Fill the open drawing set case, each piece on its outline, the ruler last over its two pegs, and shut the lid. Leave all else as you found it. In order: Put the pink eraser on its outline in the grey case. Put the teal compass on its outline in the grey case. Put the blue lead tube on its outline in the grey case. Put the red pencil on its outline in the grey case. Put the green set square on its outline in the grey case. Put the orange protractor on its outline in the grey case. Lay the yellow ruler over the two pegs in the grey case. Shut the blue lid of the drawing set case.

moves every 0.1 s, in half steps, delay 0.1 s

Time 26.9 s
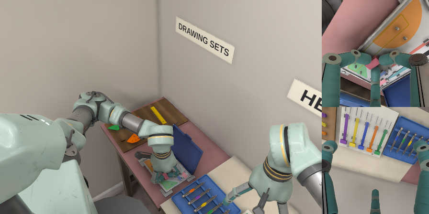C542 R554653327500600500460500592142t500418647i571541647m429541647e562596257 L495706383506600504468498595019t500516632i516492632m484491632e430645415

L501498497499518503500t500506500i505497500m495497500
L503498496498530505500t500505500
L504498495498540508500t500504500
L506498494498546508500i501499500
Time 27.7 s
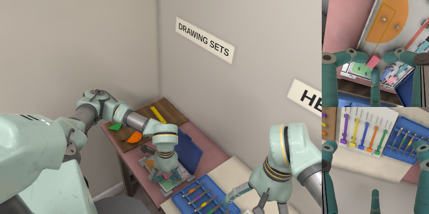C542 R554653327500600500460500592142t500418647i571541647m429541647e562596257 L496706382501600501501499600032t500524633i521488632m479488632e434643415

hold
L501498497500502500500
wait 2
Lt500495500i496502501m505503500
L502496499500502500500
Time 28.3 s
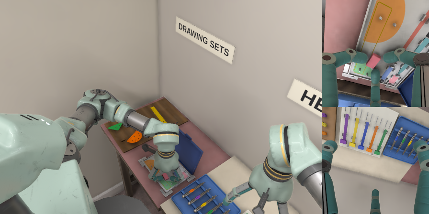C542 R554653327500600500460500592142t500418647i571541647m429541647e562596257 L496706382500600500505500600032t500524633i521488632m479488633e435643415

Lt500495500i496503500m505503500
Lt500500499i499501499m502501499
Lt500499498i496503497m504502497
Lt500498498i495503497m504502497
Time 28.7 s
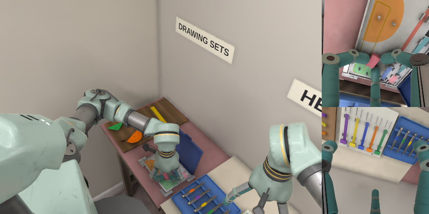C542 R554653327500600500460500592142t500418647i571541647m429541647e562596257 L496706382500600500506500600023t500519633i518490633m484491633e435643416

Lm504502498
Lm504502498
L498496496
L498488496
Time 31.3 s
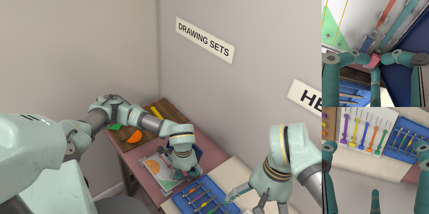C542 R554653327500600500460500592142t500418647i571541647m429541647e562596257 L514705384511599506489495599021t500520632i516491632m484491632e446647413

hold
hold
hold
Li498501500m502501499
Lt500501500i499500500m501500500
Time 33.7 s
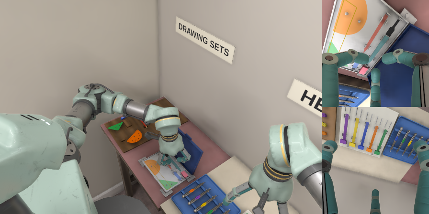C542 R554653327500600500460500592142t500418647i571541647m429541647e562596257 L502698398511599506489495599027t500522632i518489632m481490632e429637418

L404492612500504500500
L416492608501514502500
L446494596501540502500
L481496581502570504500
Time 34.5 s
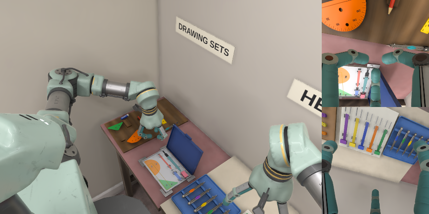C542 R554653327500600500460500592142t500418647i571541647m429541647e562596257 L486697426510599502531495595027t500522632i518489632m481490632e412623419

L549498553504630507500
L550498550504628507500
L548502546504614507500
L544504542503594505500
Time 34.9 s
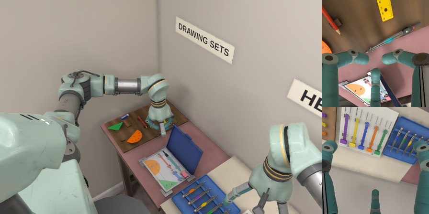C542 R554653327500600500460500592142t500418647i571541647m429541647e562596257 L493698435506600498583496556027t500522632i518489632m481490632e422628420

L535510535502564504500
L527512528
L517508518
hold
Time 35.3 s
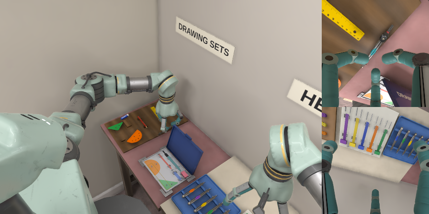C542 R554653327500600500460500592142t500418647i571541647m429541647e562596257 L500699441503600496598498518027t500522632i518489632m481490632e432630420

hold
hold
hold
L499504498
L499512498
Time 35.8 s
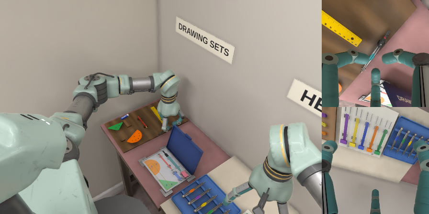C542 R554653327500600500460500592142t500418647i571541647m429541647e562596257 L501700442502600497599498516027t500522632i518489632m481490632e434630419

L499520498500502500500
L499524498
L499524498
L498520496
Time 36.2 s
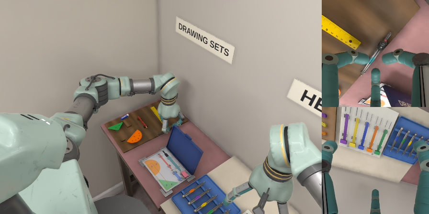C542 R554653327500600500460500592142t500418647i571541647m429541647e562596257 L501704442502600497599498515027t500522632i518489632m481490632e434632419

hold
L501504497502500499500
hold
hold
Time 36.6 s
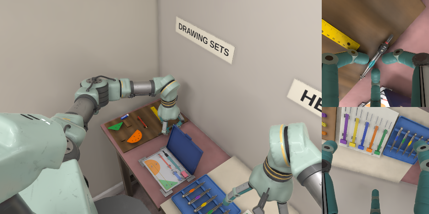C542 R554653327500600500460500592142t500418647i571541647m429541647e562596257 L501706442502600497599498515027t500522632i518489632m481490632e435633419

hold
L498498496
hold
hold
L499498498
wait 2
Lt500500501i501500501
hold
Lt500496500i497502501m504501500
Lt500495500m504502500
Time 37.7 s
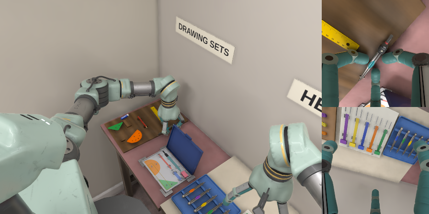C542 R554653327500600500460500592142t500418647i571541647m429541647e562596257 L501706442503600497599498515027t500521633i518489632m481490632e435633419

Lt500495500i496503500m504502500
Lt500496500i496503500m504502500
Lt500496500i496502500m504502500
Lt500500499i499501499m501501499
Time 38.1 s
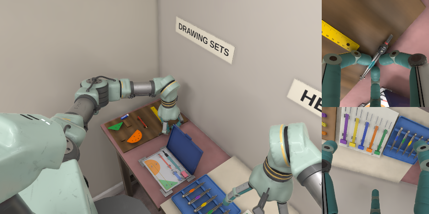C542 R554653327500600500460500592142t500418647i571541647m429541647e562596257 L501706442503600497599498515016t500516633i514492632m486492633e435633419

Lt500499498i497502497m503502497
hold
Lt500497499i495503498m504502498
hold
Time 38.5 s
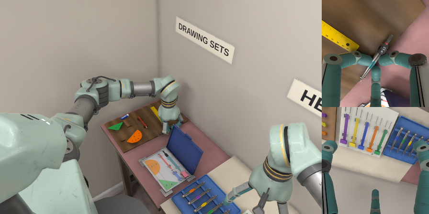C542 R554653327500600500460500592142t500418647i571541647m429541647e562596257 L501706442502600497599498515014t500515631i513492631m487494631e435633419

hold
Lm503500499
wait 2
L498488496
L496476497
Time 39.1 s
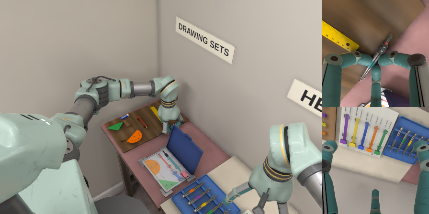C542 R554653327500600500460500592142t500418647i571541647m429541647e562596257 L501706442503600497599498515012t500514632i513492632m488495631e435633419

L493460492500494500500
L485450485499486498500
L466452464499466498500
L446462443496444497500
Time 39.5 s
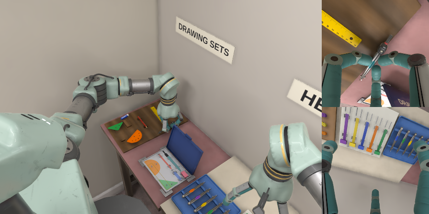C542 R554653327500600500460500592142t500418647i571541647m429541647e562596257 L500701441503600497598498518012t500514632i513492632m488495631e433631419

L424474421495424496500
L415482408493410495500
L423488401494402494500
L443492397493396495500
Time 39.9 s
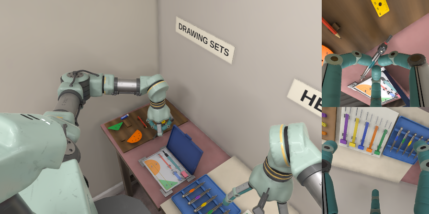C542 R554653327500600500460500592142t500418647i571541647m429541647e562596257 L490698431506600497585496553012t500514632i513492632m488495631e420627419

L487496398494392494500
L531498399496388493500
L564500401498388492500
L580504406498392492500
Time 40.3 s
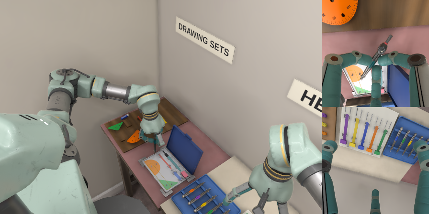C542 R554653327500600500460500592142t500418647i571541647m429541647e562596257 L488697416511599500545495589012t500514632i513492632m488495631e412624419

L577512419498412492500e579570495
L566520437497436495500
L548524455498462496500
L532524471
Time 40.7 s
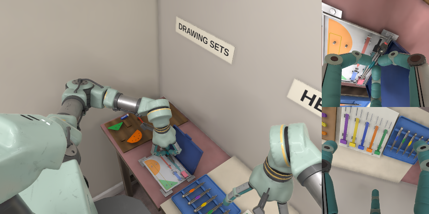C542 R554653327500600500460500592142t500418647i571541647m429541647e562596257 L499700404513599504501496600012t500514632i513492632m488495631e422634418

L518516483
hold
hold
hold
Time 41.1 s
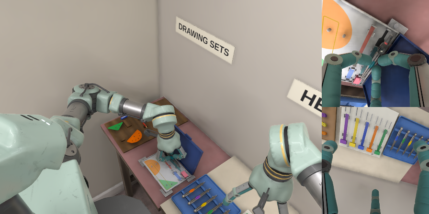C542 R554653327500600500460500592142t500418647i571541647m429541647e562596257 L502703402513599504496496600012t500514632i513492632m488495631e427638417

hold
L499504498499500498500
L499508498498500496500
L497512499495500496500
L497512499
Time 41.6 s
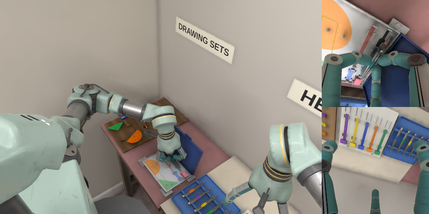C542 R554653327500600500460500592142t500418647i571541647m429541647e562596257 L502704402514599504496497600012t500514632i513492632m488495631e426638417

L497510499
L499508498
hold
hold
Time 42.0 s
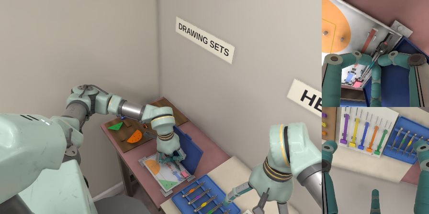C542 R554653327500600500460500592142t500418647i571541647m429541647e562596257 L502706402515599502496499600012t500514632i513492632m488495631e425639417

hold
L499498498
hold
hold
Lt500499499i497502498m502499499
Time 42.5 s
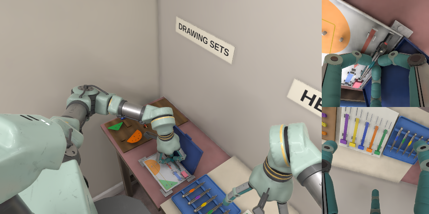C542 R554653327500600500460500592142t500418647i571541647m429541647e562596257 L502706402515599502496498600012t500514632i513492632m488495631e425639417

Lt500501500i499501499m500498500
Lt500504501i502499500m497496501
Lt500505501i503499500m496496501
Lm496496501
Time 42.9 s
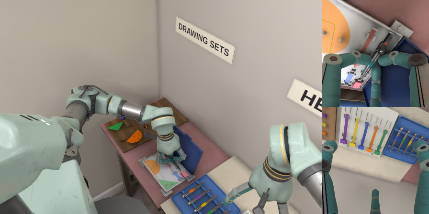C542 R554653327500600500460500592142t500418647i571541647m429541647e562596257 L502706402515599502496498600016t500515632i514491632m486493632e425639417

Lt500504501m498498501
hold
Lt500503502
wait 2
L499488498t500505502i502499500m499500500
L496476500
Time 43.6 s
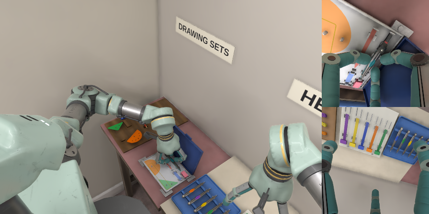C542 R554653327500600500460500592142t500418647i571541647m429541647e562596257 L502706402515599502496498600021t500518632i516491632m484490633e425639417

L489458506t500505502i501499500
L479448516
L460452543t500499500
L437466569t500497499
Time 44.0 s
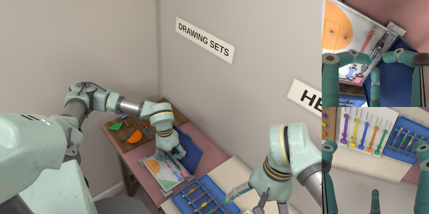C542 R554653327500600500460500592142t500418647i571541647m429541647e562596257 L501701403515599502496498600026t500524634i518490633m483490633e424637417

L420478594
L412486605500496500500
L408490607498476501500
L409492605496450502500
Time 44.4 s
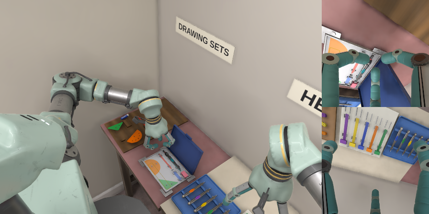C542 R554653327500600500460500592142t500418647i571541647m429541647e562596257 L489698416515599502495499600024t500521633i518490633m483490633e413627418

L412494601493420504500
L415496599492398507500
L416498596492384507500
L416500596490376508500
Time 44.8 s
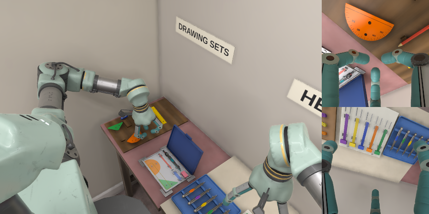C542 R554653327500600500460500592142t500418647i571541647m429541647e562596257 L476697432512599504457501590024t500521633i518490633m483490633e404616417

L416500596490374508500
L416500596490374508500
L416500596490374508500
L419500593492378507500
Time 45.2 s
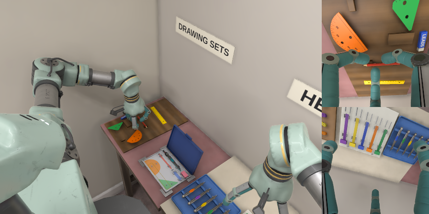C542 R554653327500600500460500592142t500418647i571541647m429541647e562596257 L464698447505600504411502546024t500521633i518490633m483490633e402612417

L424500585492392507500
L434502575493412504500
L448504556495442503500
L461504542498468501500
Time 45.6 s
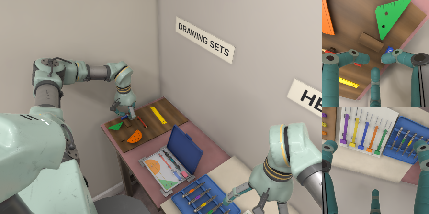C542 R554653327500600500460500592142t500418647i571541647m429541647e562596257 L453698460500600501400500492024t500521633i518490633m483490633e402612417

L476502522
hold
hold
L497498499
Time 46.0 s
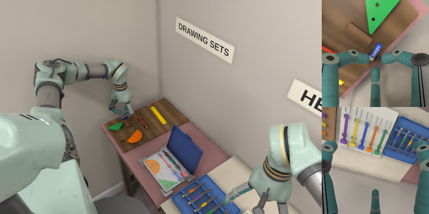C542 R554653327500600500460500592142t500418647i571541647m429541647e562596257 L449699464500600500402500483024t500521633i518490633m483490633e403614417

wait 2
L498504496500498500500
L498510496
L498520496
L498524496
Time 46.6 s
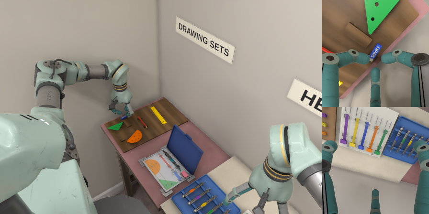C542 R554653327500600500460500592142t500418647i571541647m429541647e562596257 L449700464500600501402500482024t500521633i518490633m483490633e403614417

L498524496
L498518496
L499510498
hold
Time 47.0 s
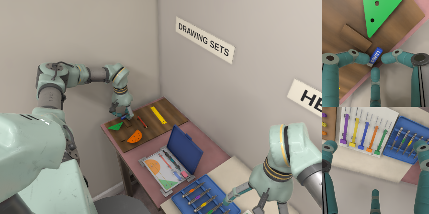C542 R554653327500600500460500592142t500418647i571541647m429541647e562596257 L449704464500600500402500482024t500521633i518490633m483490633e404617417

hold
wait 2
Lt500495499i496503500m505502500
hold
Lt500495500i496502500m504502500
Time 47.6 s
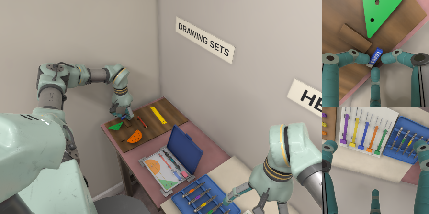C542 R554653327500600500460500592142t500418647i571541647m429541647e562596257 L449705465500600500402500482022t500519633i517490633m484491633e404617417

Lt500500499i499500499m501501499
Lt500499498i496502497m504502497
Lt500498498i495503497m505503497
Lm504502497
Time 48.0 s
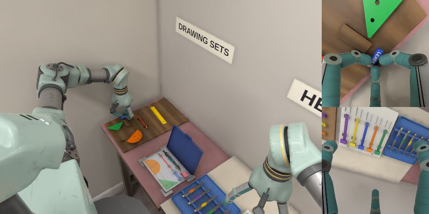C542 R554653327500600500460500592142t500418647i571541647m429541647e562596257 L449705464500600500402500482015t500516632i514492632m487493632e404617417

Lt500498499i495503497m504501497
L498498496t500498499
Lm503500499
hold
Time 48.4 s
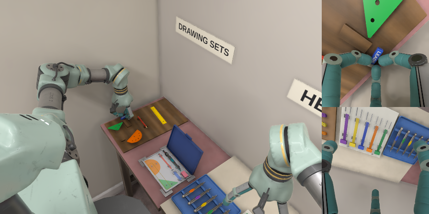C542 R554653327500600500460500592142t500418647i571541647m429541647e562596257 L449705464500600500402500482013t500515631i514492632m489495630e404617417

hold
L498486496
L500474496501502502500
L507460484503512501500
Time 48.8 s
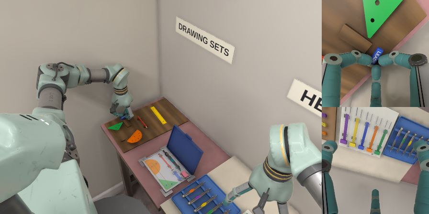C542 R554653327500600500460500592142t500418647i571541647m429541647e562596257 L449705464500600500402500482012t500515631i514492632m489495631e404617417

L519454469504530500500i494503497
L539460442506560499500
L558474415509590500500m503499499
L572484394509612500500
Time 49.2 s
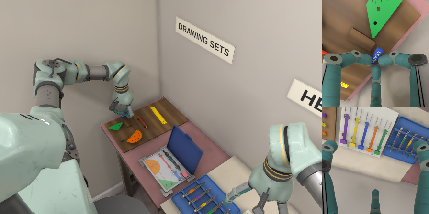C542 R554653327500600500460500592142t500418647i571541647m429541647e562596257 L451699461500600502400500493012t500515631i514492632m489495631e402613417

L580492383512624500500i494503496
L580492381512628500500
L582494380512630500500
L582494380511630499500
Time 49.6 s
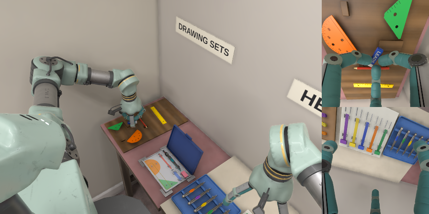C542 R554653327500600500460500592142t500418647i571541647m429541647e562596257 L462698446502600507414498551012t500515631i514492633m489495631e401611417

L583494381511628499500
L582494380509616500500
L584496379509598500500
L586496378506568499500e563578507
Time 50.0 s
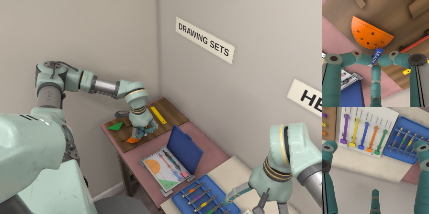C542 R554653327500600500460500592142t500418647i571541647m429541647e562596257 L475698428508599509464494593012t500515631i514492633m489495631e404616417

L586498375
L588500374
L587500372500506500500i494504495
L587500372
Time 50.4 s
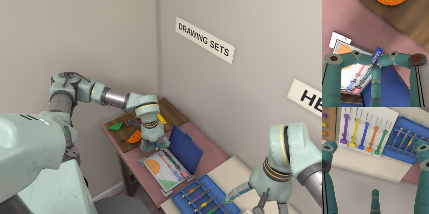C542 R554653327500600500460500592142t500418647i571541647m429541647e562596257 L488698410511599509492492599012t500515631i514492633m489495631e414628418

L585500376
L578506389
L567510406e609550479
L553516430e586532482
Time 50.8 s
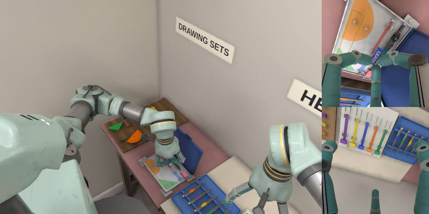C542 R554653327500600500460500592142t500418647i571541647m429541647e562596257 L501699392511599509493492599012t500515631i514492632m489495631e432641416

L538518452e561518487
L521514472e536508491
L510508485
hold
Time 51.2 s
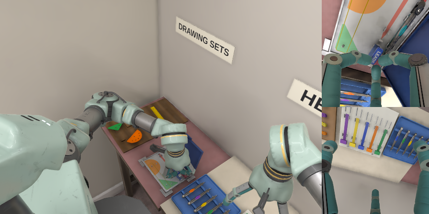C542 R554653327500600500460500592142t500418647i571541647m429541647e562596257 L508701383510599509493492599012t500515631i514492632m489495631e443645414

hold
Lm503498499
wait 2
L498504496499500498500
L496512497498502496500
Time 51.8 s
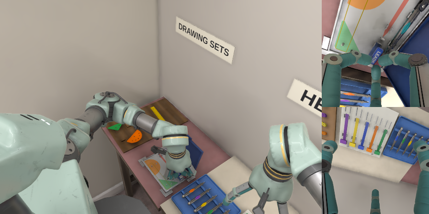C542 R554653327500600500460500592142t500418647i571541647m429541647e562596257 L509702382511599509493492599012t500515631i514492632m489495631e443645414

L497516499
L499514498
L499510498
hold
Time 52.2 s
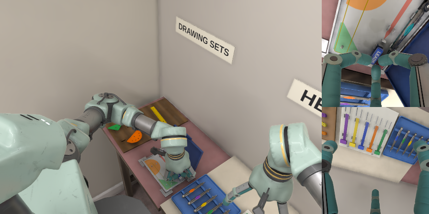C542 R554653327500600500460500592142t500418647i571541647m429541647e562596257 L508704382512599508493493600012t500515631i514492632m489495631e442646414

hold
Li495502498m503500499
Lt500499500i496502498m502499499
hold
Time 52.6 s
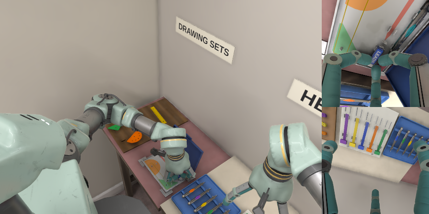C542 R554653327500600500460500592142t500418647i571541647m429541647e562596257 L508705382512599508494493600012t500515631i514492632m489495631e441647413

Lt500499500i497501498m501500500
Lt500500499i499501500
Lt500501500i501500500m499500500
Lt500503500i502499500m498499500
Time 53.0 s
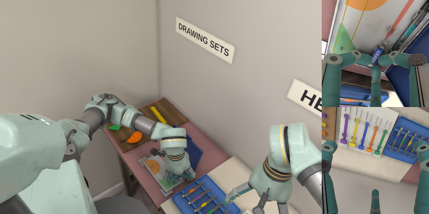C542 R554653327500600500460500592142t500418647i571541647m429541647e562596257 L509705382512599508494493600012t500514631i514492633m489495631e441647413

Li503498500m497498500
Li502499500m496497501
L499496498t500502501i501499500m497497501
hold
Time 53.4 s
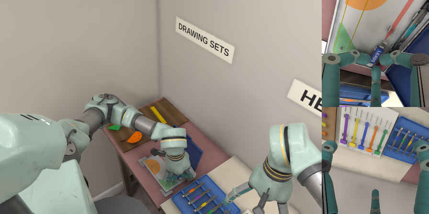C542 R554653327500600500460500592142t500418647i571541647m429541647e562596257 L509705382512599508494493600018t500517631i516491633m486494631e441647413

Lm498498501
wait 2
L499486498t500501500
L496474500
L489460506498500501500
